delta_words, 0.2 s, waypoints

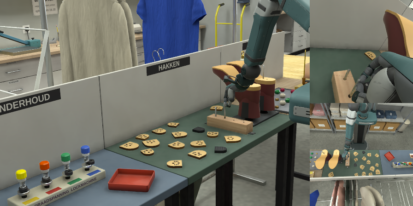R 290 546 1793, -31 95 3, -3 -4 100, 0, tips 18 35 106, 19 50 108, 6 45 63. Base. Camera 1440, -1 28 96, 100 4 0

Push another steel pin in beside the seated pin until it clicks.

R up 26 tipaway 0t502516491i503486489m500500500
